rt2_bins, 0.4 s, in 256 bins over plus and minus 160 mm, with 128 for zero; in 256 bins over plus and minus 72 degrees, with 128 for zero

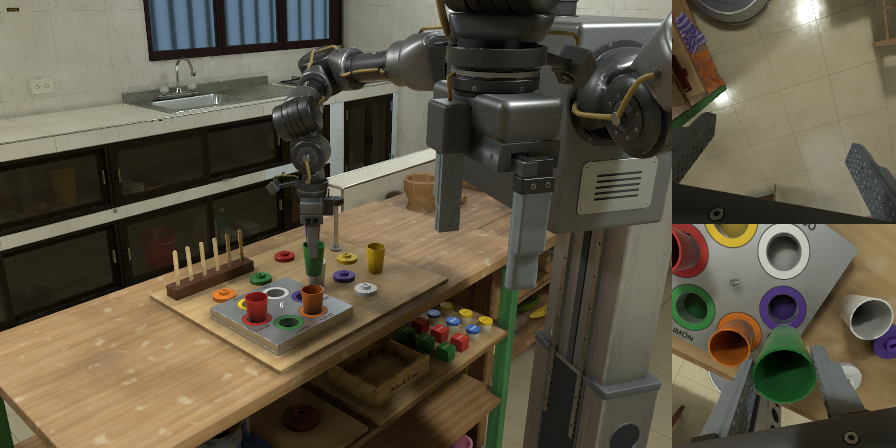R 323 -387 158, 0 0 -100, -26 -96 0, 45. L 381 422 490, 0 0 -100, 0 100 0, 110. Base. Camera 618 836 677, -26 -90 -35, -96 27 0

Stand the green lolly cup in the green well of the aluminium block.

0 171 181 134 128 128 128 160 128 128 128 128 128 128 0 128 128 128
